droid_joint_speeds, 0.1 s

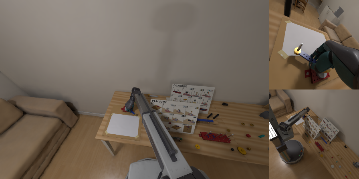R joints -23 79 215 29 -101 -122, 569 311 50, -2 -5 -100, -83 55 -1, 12, tips 16 33 122, 24 60 122, 5 60 123, -8 29 64, -17 31 57. Torso joints 687. Base. Camera 36 185 872, 72 11 -68, 16 -99 0

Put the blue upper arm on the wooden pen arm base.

[0.00, 0.00, 0.000, 0.00, 0.00, 0.00, 0.86, 0.000, -0.026, 0.005, 0.000, 0.015, 0.000, 0.000, 0.015, 0.000, 0.000, 0.000, 0.000, -0.010, 0.000, 0.000, 0.000, 0.000, 0.000, 0.00]
